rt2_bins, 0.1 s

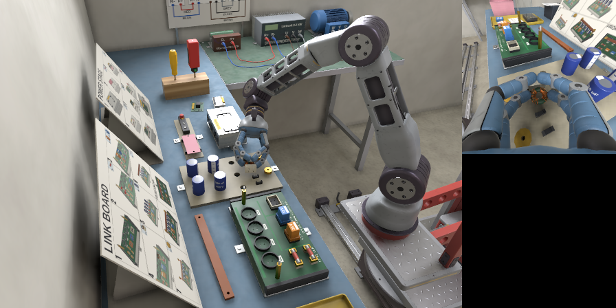R 744 -177 45, 37 81 -45, 92 -39 5, 0, tips 18 -10 143, 18 4 140, -18 22 146, -18 -22 146. Base. Camera 1037 592 715, -23 -75 -62, -96 29 0

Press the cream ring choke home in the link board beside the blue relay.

0 126 136 130 109 110 138 205 128 128 128 128 128 128 128 128 128 128 128 128 128 128 128
